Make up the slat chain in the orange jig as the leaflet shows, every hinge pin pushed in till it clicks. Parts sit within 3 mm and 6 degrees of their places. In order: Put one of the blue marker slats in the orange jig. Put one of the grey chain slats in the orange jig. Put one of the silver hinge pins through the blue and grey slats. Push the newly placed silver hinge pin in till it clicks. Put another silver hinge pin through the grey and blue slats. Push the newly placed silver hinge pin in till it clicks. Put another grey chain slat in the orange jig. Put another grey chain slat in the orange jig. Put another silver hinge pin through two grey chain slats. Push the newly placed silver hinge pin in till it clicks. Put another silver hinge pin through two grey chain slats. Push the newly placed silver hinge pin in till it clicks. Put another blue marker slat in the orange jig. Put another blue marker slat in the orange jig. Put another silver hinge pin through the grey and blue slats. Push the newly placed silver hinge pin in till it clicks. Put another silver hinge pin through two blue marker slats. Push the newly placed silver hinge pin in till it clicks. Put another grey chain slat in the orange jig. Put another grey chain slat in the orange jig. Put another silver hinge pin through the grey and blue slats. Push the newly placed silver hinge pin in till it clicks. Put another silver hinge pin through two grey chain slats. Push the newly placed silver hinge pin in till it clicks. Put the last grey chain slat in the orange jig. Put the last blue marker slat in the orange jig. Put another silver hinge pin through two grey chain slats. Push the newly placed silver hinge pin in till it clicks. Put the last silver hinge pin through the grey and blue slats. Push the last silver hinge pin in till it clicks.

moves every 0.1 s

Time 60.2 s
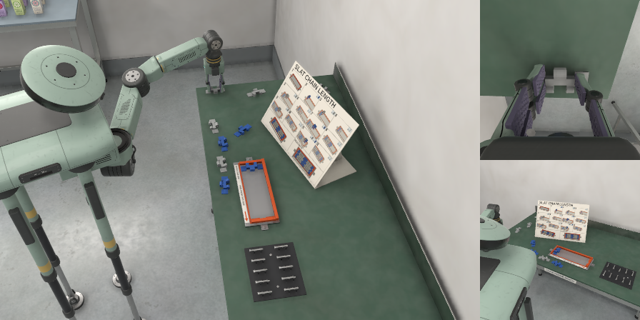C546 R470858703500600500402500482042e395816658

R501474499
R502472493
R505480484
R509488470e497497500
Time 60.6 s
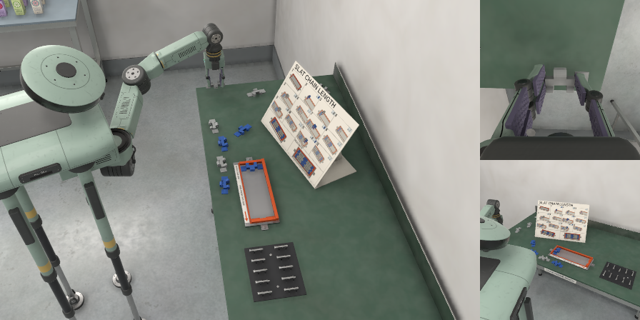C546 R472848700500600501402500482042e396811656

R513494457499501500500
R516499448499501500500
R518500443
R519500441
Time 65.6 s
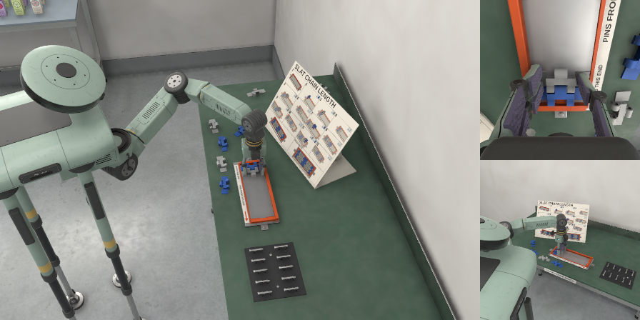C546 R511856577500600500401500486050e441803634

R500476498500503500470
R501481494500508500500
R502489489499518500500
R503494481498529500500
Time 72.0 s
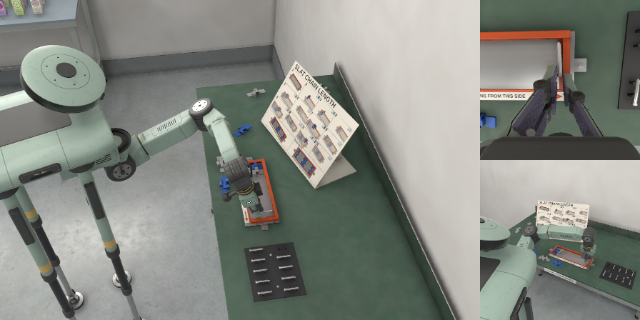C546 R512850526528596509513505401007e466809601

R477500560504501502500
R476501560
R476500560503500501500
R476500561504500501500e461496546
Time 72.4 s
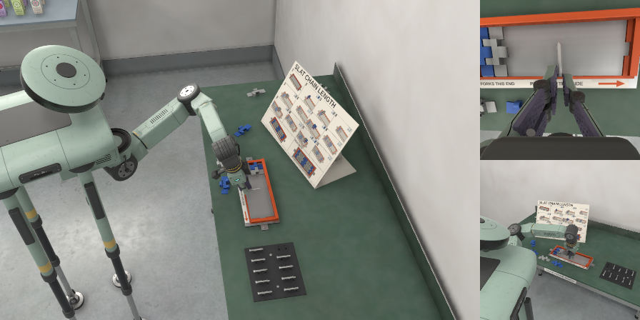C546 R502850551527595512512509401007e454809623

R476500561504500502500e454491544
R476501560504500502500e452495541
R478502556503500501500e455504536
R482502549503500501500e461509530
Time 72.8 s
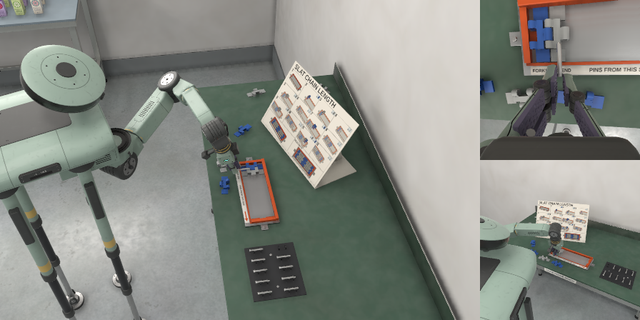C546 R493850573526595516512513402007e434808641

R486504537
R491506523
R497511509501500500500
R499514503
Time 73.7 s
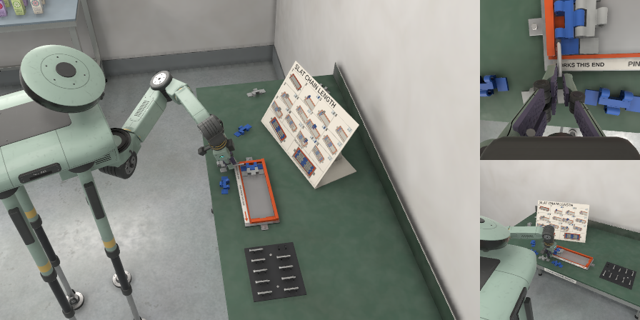C546 R489856584526595519512516402007e425813648

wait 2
R502505500
R504505499500501500500
R506505500
R507505500
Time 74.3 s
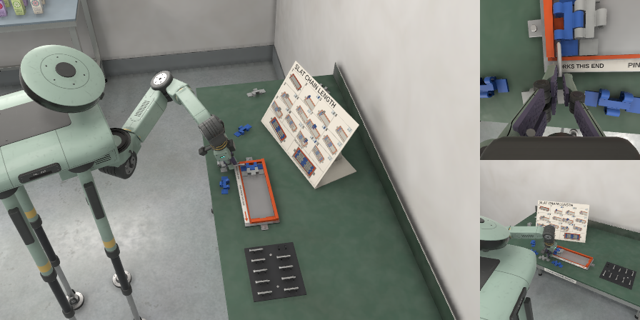C546 R490856584525595519511517402007e426813648

R507505501
R507505501
R501501500500500500500
hold
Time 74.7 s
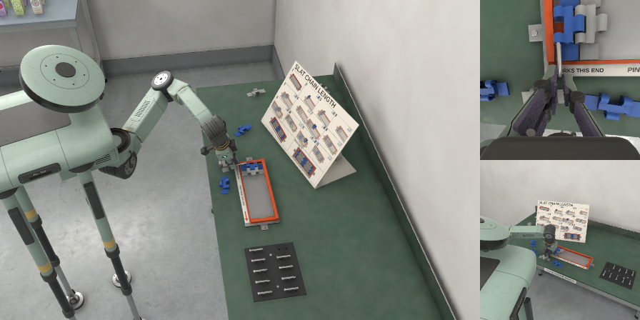C546 R491856584525595519511517402008e427812647

hold
hold
hold
hold
R496504499499500499500
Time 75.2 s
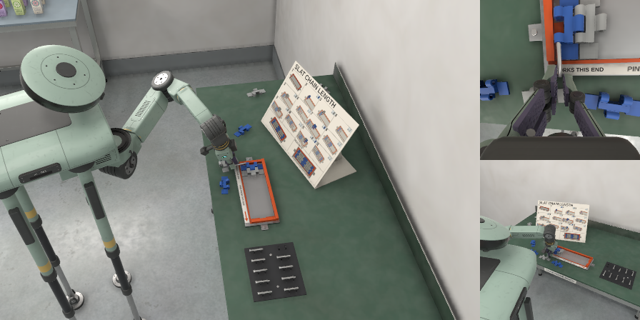C546 R491856584525595520511517402008e427812647

R493505499498500499500
R494506499
hold
hold
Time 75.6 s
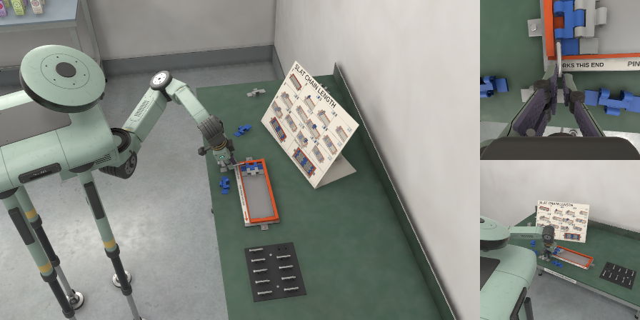C546 R489856584526595519511516402008e425813648

hold
R499493500
R500481499
R503477493
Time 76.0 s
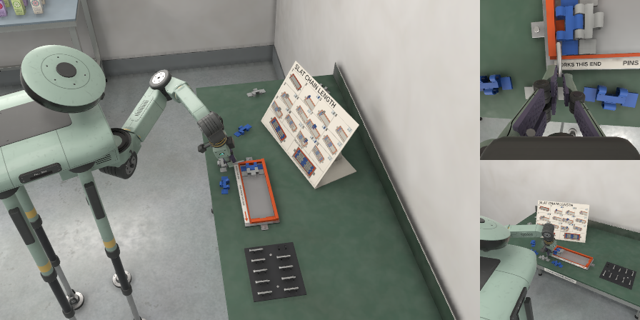C546 R489851584526595518511515402008e425811648

R506481484499500500500
R512490470499500500500
R517496457498500500500
R521498446497500499500
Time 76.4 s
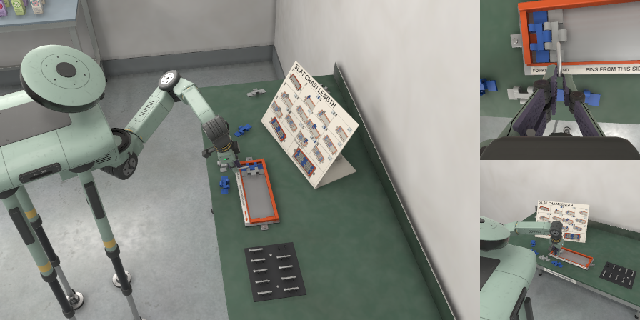C546 R494847569525595516511514402008e435806640

R523499443497500499500
R524499440497500499500
R523500441497500499500
R524500440496500499500e536500453
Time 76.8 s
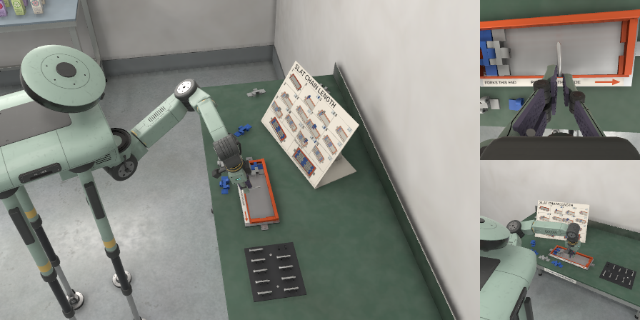C546 R504847544526596512511510401007e452802621

R524500441496500499500e532503453
R524500441497501499500
R524500441497501499500
R524500440496500499500
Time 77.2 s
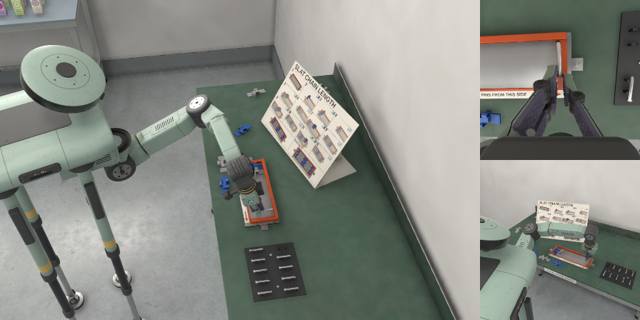C546 R514847519526596508511506401007e465802599

R524501441496500499500
R522503444497500499500
R519506452497500498500
R515511465
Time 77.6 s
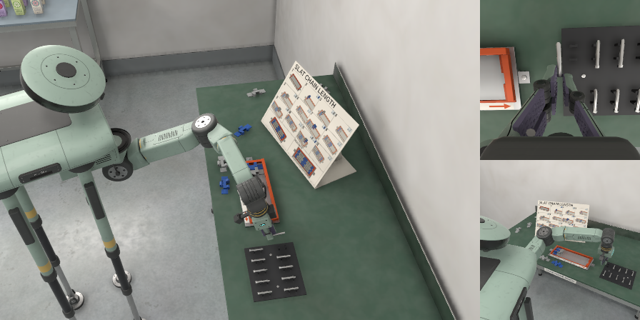C546 R522848498526596505511502401008e471805576

R510514479
R505516490
R501514497499500500500
R500508501
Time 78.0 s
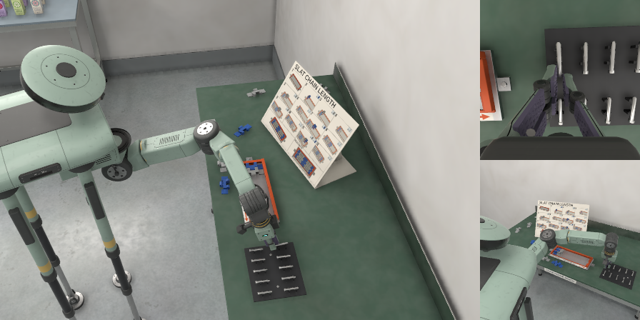C546 R525854492527596504511501401008e472808571

R501503501
hold
R500500500
hold
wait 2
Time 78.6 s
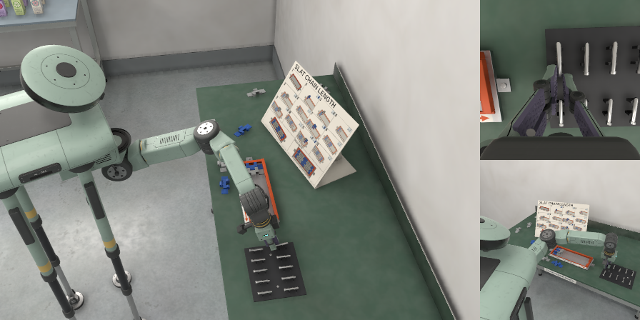C546 R525855492527596503511500401008e472808572

R499500501
hold
hold
hold
R501503499
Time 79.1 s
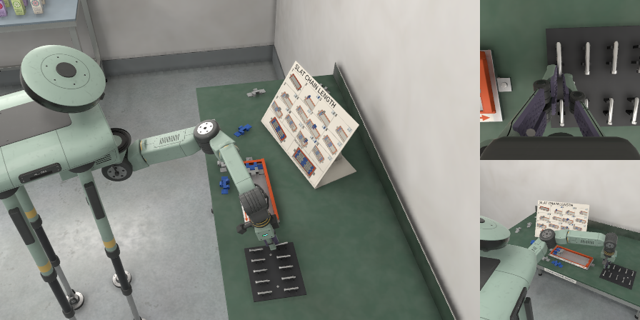C546 R525855492527596503511500401008e472808572

R501506499
R501506499
R500504500
R500502500
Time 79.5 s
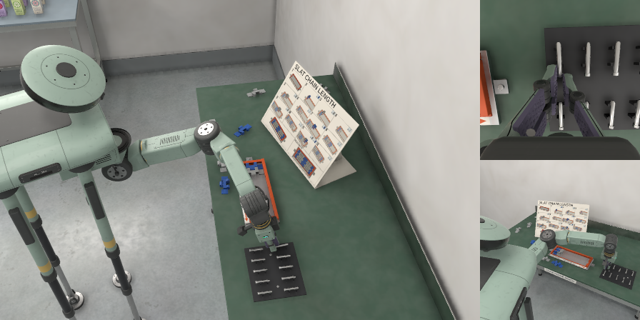C546 R525857492527596504511501401008e473809572

R500501500
hold
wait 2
R500500500500500500510
R500500500500500500508
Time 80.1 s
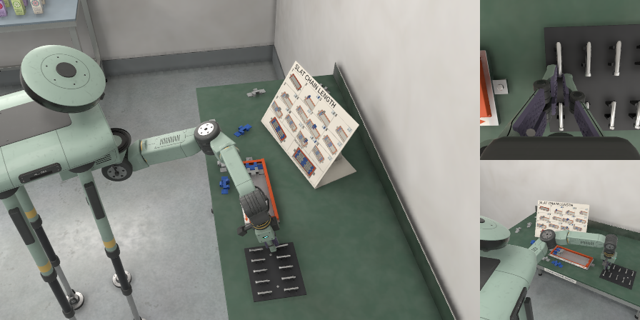C546 R525857492527596504511500401008e473809572

hold
hold
hold
hold
R500496500500500500504
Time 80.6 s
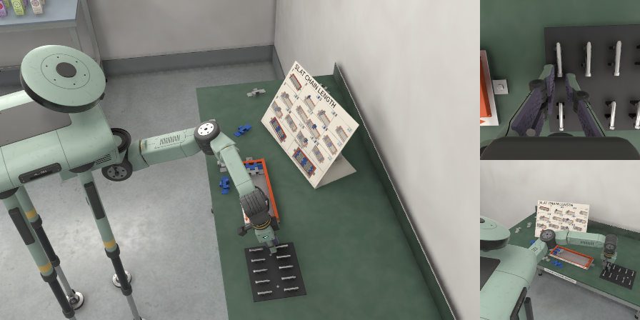C546 R525857492527596504511500401016e473809572

R500492500
R499489500500498499500
R499491501499497499500
R500499501
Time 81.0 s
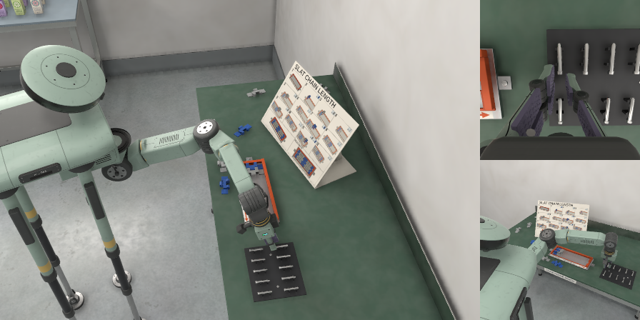C546 R525853492528596503514499401016e472808572

R500507500500499500500
R500508500
hold
hold
hold
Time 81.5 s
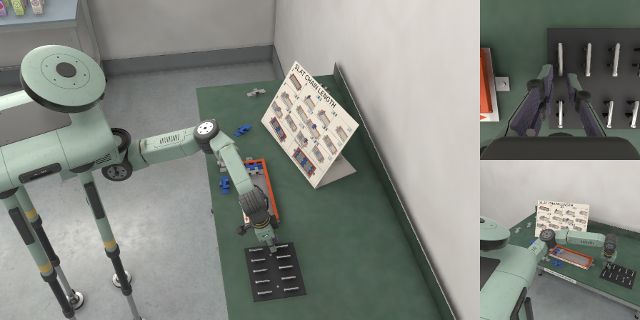C546 R525856492528596504515500401020e472808572

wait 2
R500503499
R501506499500500500497
R501505499
R500502500
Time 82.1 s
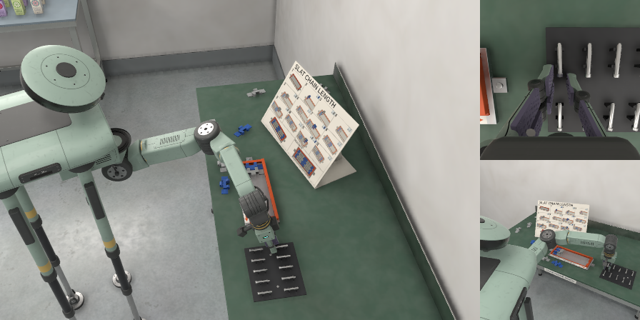C546 R525857492528596504515500401017e472809572

hold
R500501500500500500483
hold
R500500500
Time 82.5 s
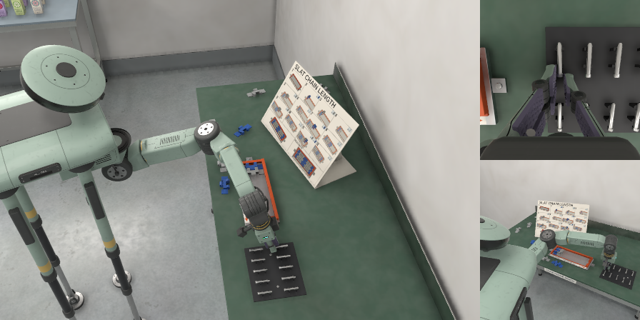C546 R525858492528596504515500401009e473809572

hold
hold
hold
hold
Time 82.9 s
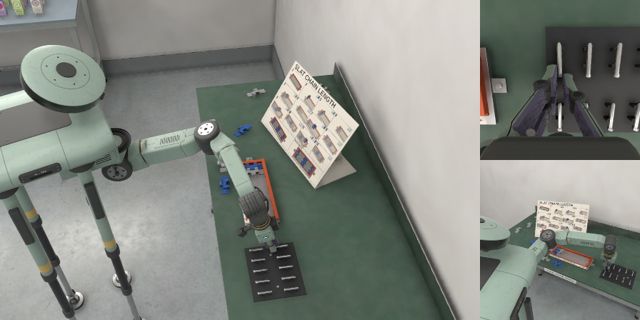C546 R525858492528596504515500401008e473809572

hold
R500485500
R500473501
R497478506
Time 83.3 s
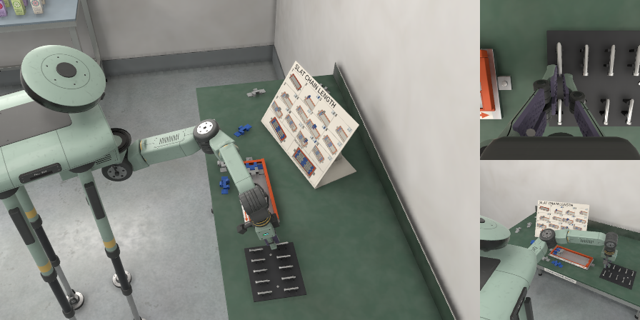C546 R525852492528596504514500401008e472807572

R494493515501500500500
R489500531502500501500
R483500544502500501500
R479500553502500501500e490498552
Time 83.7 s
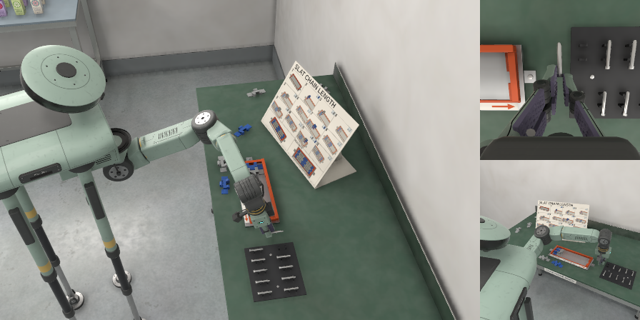C546 R520850504528596505514501401008e470804584

R477501558503501501500e486499554
R477501559504501501500e482498553
R476500559504500502500
R476500560504500502500
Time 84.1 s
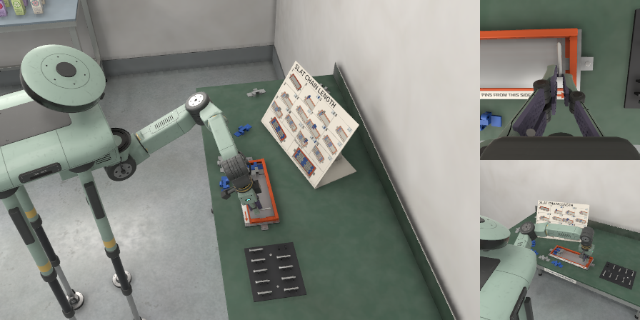C546 R510850529527596509513506401008e462803607

R476500562504500501500
R476500560503500501500
R476501560503500501500
R477501560504500502500
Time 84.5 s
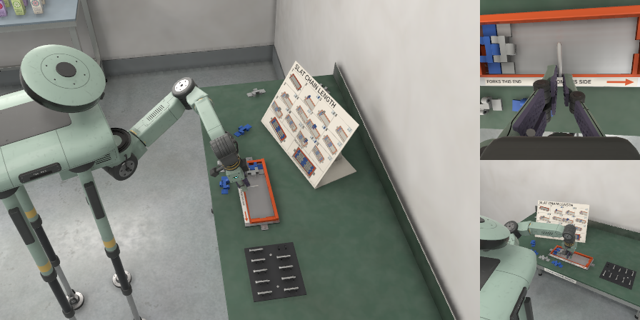C546 R500850555527595513513510401008e447804628

R477501560504500502500
R478501557503500501500e458511536
R480502550503500501500
R485504537
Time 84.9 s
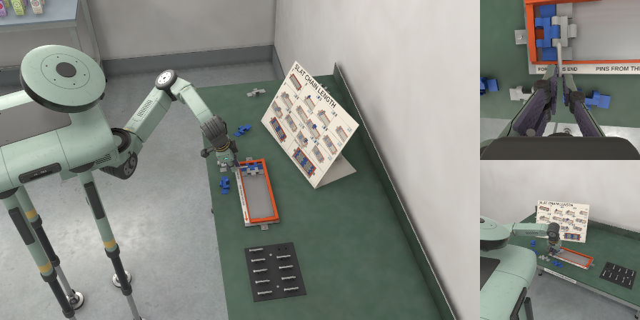C546 R491851578526595517512514402008e430808644

R491506522
R496511510501500500500
R499515503
R501513501
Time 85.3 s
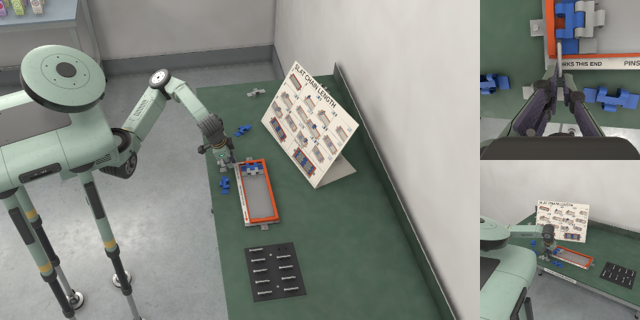C546 R489855584526595518512516402008e425811648

R500509500
R500505500
hold
hold
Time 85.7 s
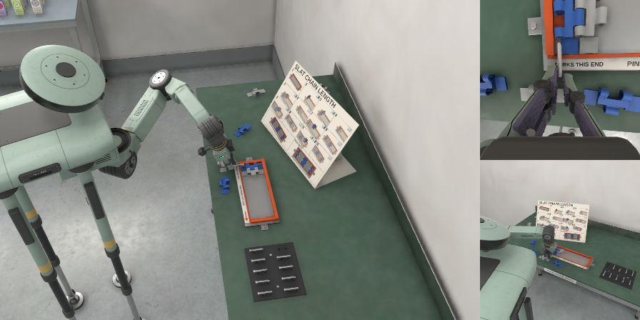C546 R489856584526595519512516402008e425811648

hold
R502505501
R504506501500501500500
R506506502
R508506502
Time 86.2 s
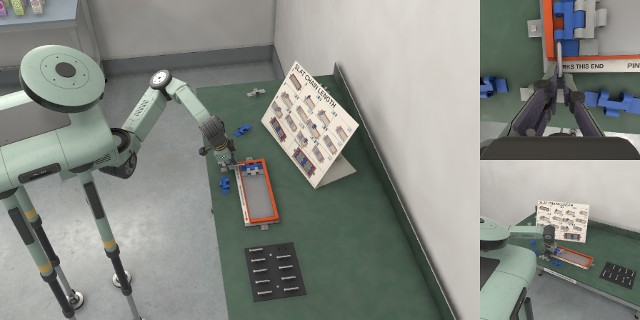C546 R490856584525595519511517402008e426811648

R499501500500500500500
hold
hold
hold
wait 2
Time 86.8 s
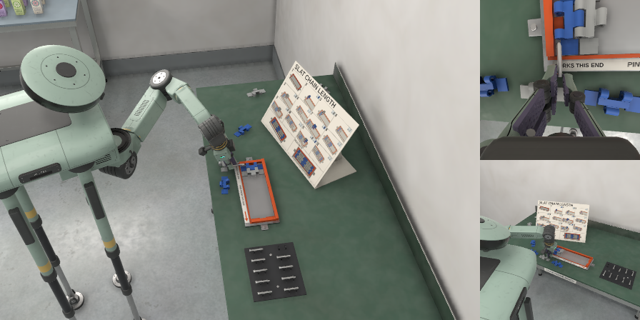C546 R489856584525595519511517402008e425811648

R500504500
R500506500
R500506500499501500500
hold
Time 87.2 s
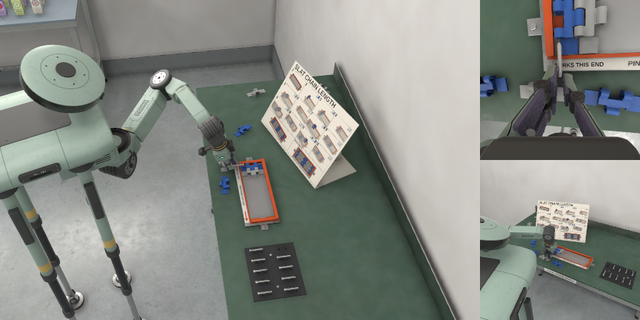C546 R489856584525595519511517402008e425811648

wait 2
R502505500
R504506501
R506506501
R507506501
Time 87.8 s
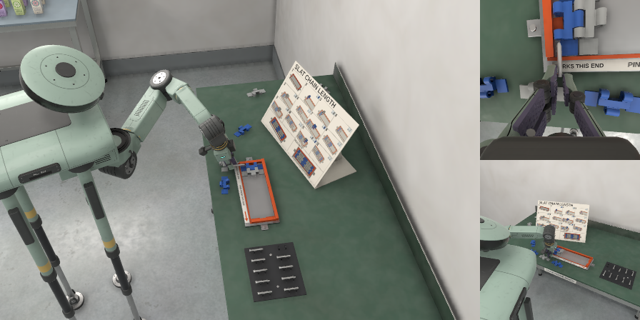C546 R490856584525595519510517402008e426811647

R508506501
R508505501
R501501500500500500500
hold
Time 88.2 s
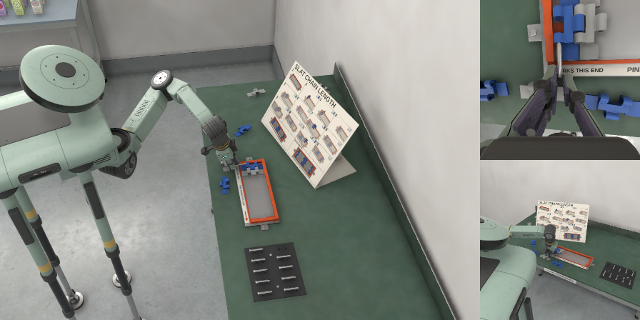C546 R491856584524595519511517402008e427811647

hold
hold
hold
hold
R497503500499500499500
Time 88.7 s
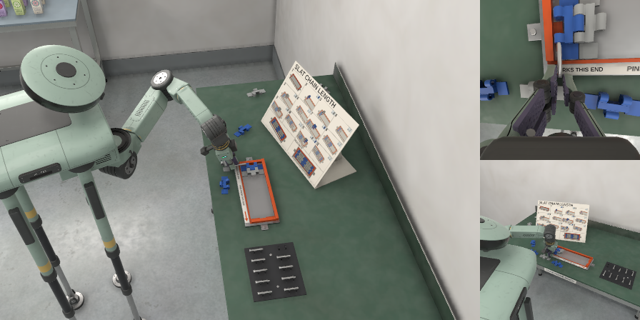C546 R491856584524595519510517402008e427811647

R494505499
R494505499499499499500
hold
R500504500499500500500
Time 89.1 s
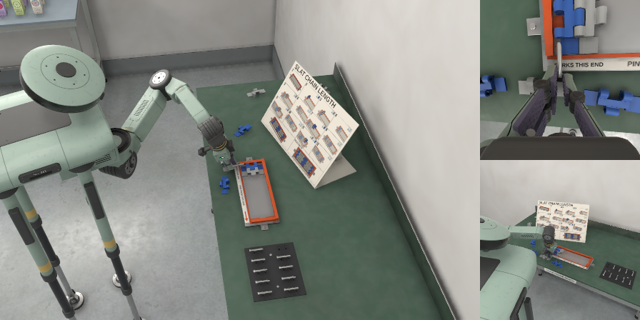C546 R489857584526595519511516402008e425811648

hold
R500502500
R500491500
R501480499
R503476494
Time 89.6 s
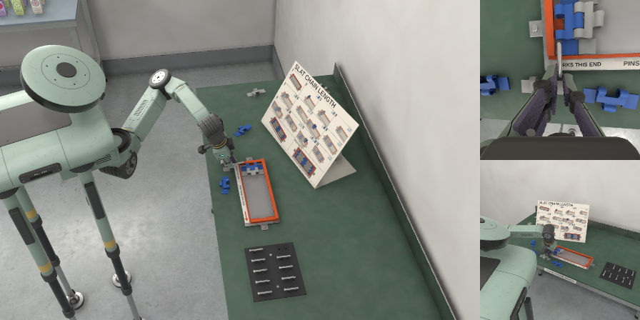C546 R489853584526595518511516402008e425810648

R506482485499500500500
R512490470
R518495457498500500500
R521499448497500499500
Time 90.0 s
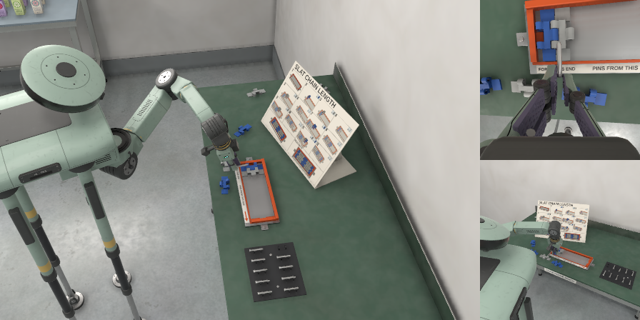C546 R494847572525595517511514402008e435804640

R523499442497500499500
R523500440497500499500
R523500440497500499500
R524500440496499499500
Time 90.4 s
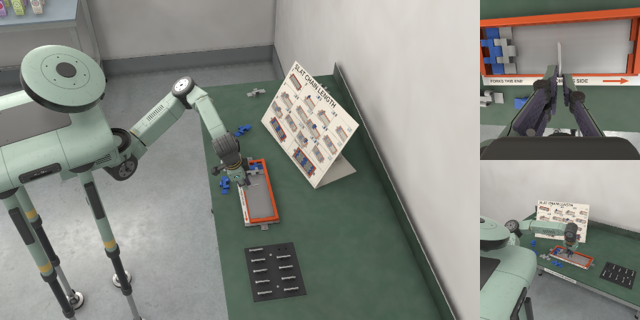C546 R503847547526596513512510401008e452801621

R524500441496499499500
R524500440496500499500e529504451
R524500440496500498500e526506449
R524500440497500498500
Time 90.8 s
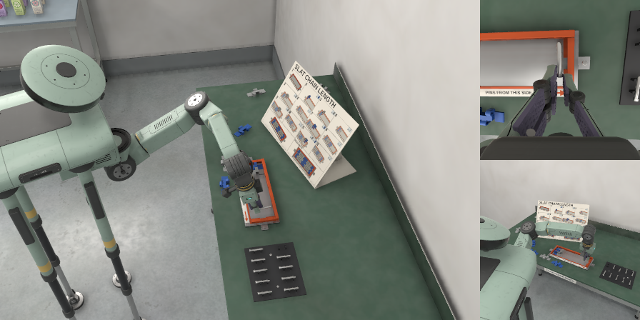C546 R512847525526596509513506401008e464802599

R524500442497500498500
R523502445497500499500
R520506452497500499500
R515512465
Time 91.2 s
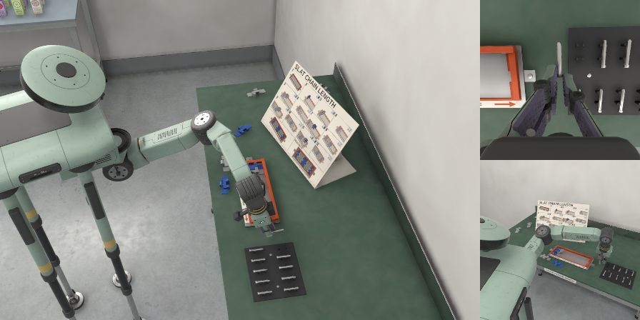C546 R523848498526596505513502401008e470804576

R509516478498500499500
R505516491
R502514497
R500508500
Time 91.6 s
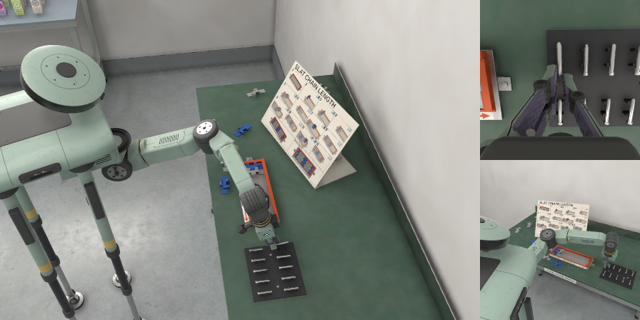C546 R525854492527596504513500401008e472807571

hold
hold
hold
R500503500
R500506500
